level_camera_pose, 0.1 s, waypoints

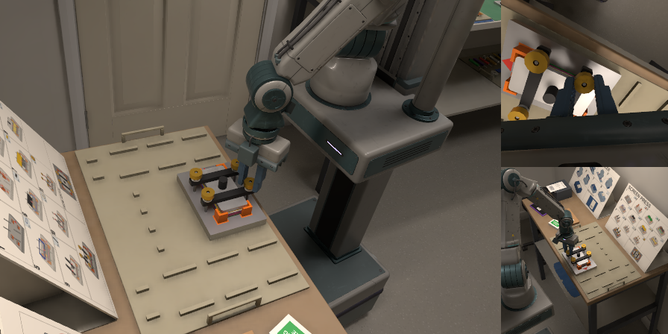R 92 665 708, -1 100 0, 86 0 -51, 23. Base. Camera 746, 9 66 75, 99 -14 0
R523666427499600500586500449023 B500500500

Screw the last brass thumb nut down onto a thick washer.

R523667428499600501590501457033
